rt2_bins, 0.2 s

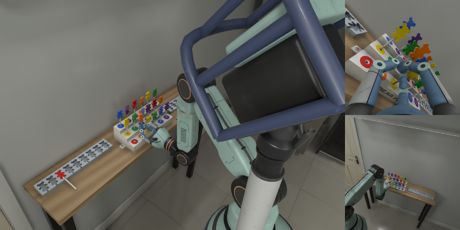R 547 -95 101, 100 4 1, 4 -90 43, 1, tips 0 -7 146, -7 -1 133, -8 7 146. Base. Camera -62 537 908, 44 -63 -64, -77 -63 9

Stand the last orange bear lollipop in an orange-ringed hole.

0 128 128 125 124 119 128 255 128 128 128 128 128 128 128 128 128 128 128 128
